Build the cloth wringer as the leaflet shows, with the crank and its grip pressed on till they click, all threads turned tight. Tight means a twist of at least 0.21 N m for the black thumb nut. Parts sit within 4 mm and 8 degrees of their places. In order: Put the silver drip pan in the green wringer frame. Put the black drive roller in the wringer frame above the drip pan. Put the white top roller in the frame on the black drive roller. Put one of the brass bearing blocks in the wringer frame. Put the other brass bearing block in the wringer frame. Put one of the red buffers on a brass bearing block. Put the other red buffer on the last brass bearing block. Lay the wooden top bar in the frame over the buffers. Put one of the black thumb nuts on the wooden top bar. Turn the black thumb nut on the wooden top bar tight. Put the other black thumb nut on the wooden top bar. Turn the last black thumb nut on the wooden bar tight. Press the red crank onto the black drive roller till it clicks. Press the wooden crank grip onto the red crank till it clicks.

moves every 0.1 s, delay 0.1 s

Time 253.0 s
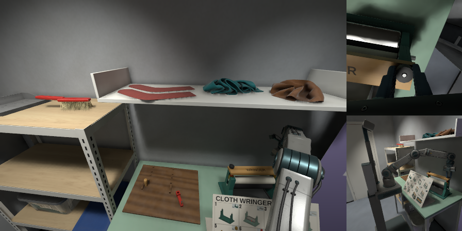C525 R652647385501600500597499526026e593578320

hold
hold
hold
hold
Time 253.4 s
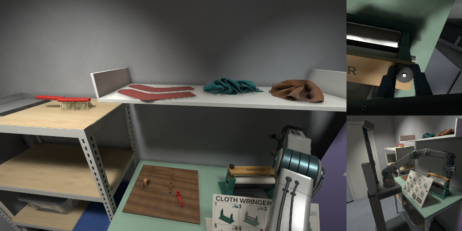C525 R652647385501600500597499526026e593578320

hold
hold
hold
hold
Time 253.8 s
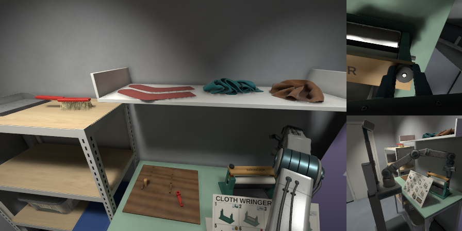C525 R652647385501600500597499526026e593578320

hold
hold
hold
hold
